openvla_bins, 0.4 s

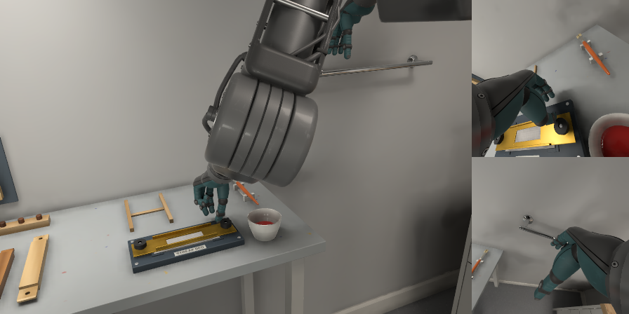R 270 -276 941, -9 93 36, -9 -37 93, 96, tips 15 -12 123, 21 106 124, 4 106 125, -13 107 122. L -52 138 880, 2 94 33, 59 26 -77, 33, tips 10 -25 123, 24 -73 126, 6 -73 126, -10 -41 66. Camera 477, -5 -94 -35

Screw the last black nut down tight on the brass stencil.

128 128 128 128 128 128 255 128 128 128 128 128 128 128 128 128 128 128 128 132 127 129 128 128 128 96 130 130 129 128 128 128 128 128 128 128 128 128
